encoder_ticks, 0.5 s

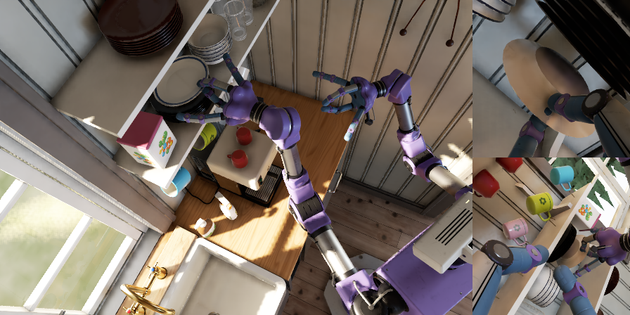R joints 46 15 107 114 -89 1, 622 -78 1435, 33 94 4, -2 -4 100, 15, tips 0 -17 179, 146 0 158, 0 17 178, -146 0 158. L joints 84 -10 80 -8 -89 34, 790 276 1697, 92 38 3, 3 2 -100, 0, tips 0 8 177, 127 0 172, 0 -10 178, -115 0 177. Camera 133 460 2530, 43 -13 -89, -57 -81 -15
2566,2213,3267,3346,1031,2055,15,0,-17,179,146,0,158,0,17,178,-146,0,158,3007,1931,2963,1958,1034,2430,0,0,8,177,127,0,172,0,-10,178,-115,0,177

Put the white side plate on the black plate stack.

2567,2213,3267,3347,1031,2054,15,0,-17,179,146,0,159,0,17,178,-145,0,158,3032,1928,2866,1900,1031,2498,0,0,-8,167,130,0,170,1,25,150,-115,0,177
